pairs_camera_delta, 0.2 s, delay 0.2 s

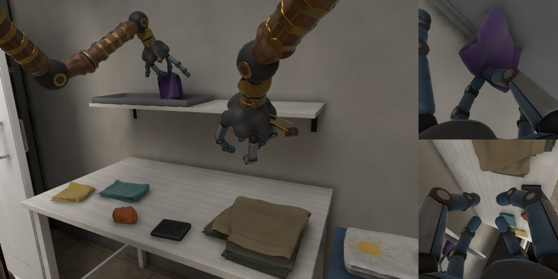R 95 19 769, 0 61 80, -99 11 -8, 46, tips 0 -33 179, 33 0 179, 0 33 179, -33 0 179. L -206 -316 1371, 31 62 72, -35 78 -52, 3, tips 0 0 176, 119 0 176, -1 -23 177, -124 0 174. Base. Camera 545, -3 -97 -25

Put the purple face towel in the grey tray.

R: position x=+0 y=+0 z=+0 grip=+1 thumb thumb_x=+0 thumb_y=+0 thumb_z=+0 index index_x=+0 index_y=+0 index_z=+0 middle middle_x=+0 middle_y=+0 middle_z=+0 ring ring_x=-1 ring_y=+0 ring_z=+0 | L: position x=-10 y=+15 z=-17 rotation rx=-1.2 ry=-0.1 rz=+0.7 grip=-3 thumb thumb_x=+0 thumb_y=-9 thumb_z=-6 index index_x=+0 index_y=+0 index_z=+0 middle middle_x=+1 middle_y=+17 middle_z=-9 ring ring_x=-6 ring_y=+0 ring_z=-4 | base forward=+0 left=+0 turn_left=+0.0
